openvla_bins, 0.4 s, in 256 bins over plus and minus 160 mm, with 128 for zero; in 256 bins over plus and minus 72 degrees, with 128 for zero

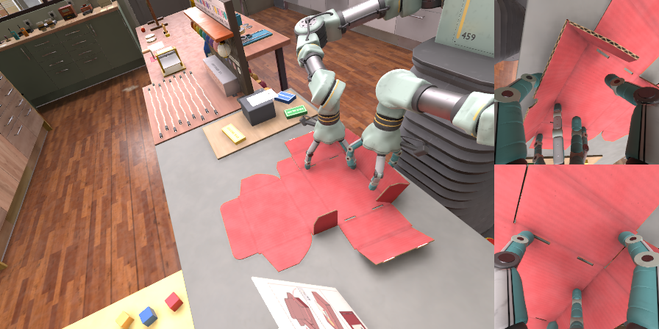R 268 -25 872, 23 70 68, 93 -36 6, 139, tips 0 -78 147, 66 38 147, -67 39 147. L 339 18 737, 5 76 65, -23 64 -73, 98, tips 0 56 147, 51 -29 146, -48 -28 146. Base. Camera 650, -23 -70 -68

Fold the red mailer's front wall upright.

128 128 128 128 128 128 223 128 129 127 129 128 128 128 128 128 114 130 124 130 132 123 195 128 132 128 131 126 128 125 126 128 128 128 128
